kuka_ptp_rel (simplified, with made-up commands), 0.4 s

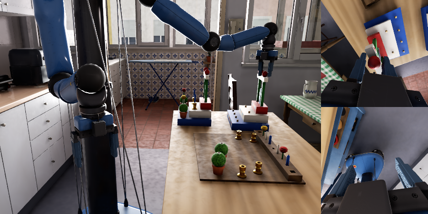R joints 0 8 101 0 -109 0, 480 -216 166, 0 0 -100, 0 -100 0, 94. L joints 67 49 58 1 -107 -142, 322 776 296, 1 -1 -100, -97 -25 0, 38. Torso joints 830. Base. Camera 1123 -431 495, -80 54 -27, 56 83 0

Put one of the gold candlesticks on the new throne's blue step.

L: PTP_REL {A1 0.01, A2 0.14, A3 0.90, A4 -0.07, A5 -0.96, A6 35.35}
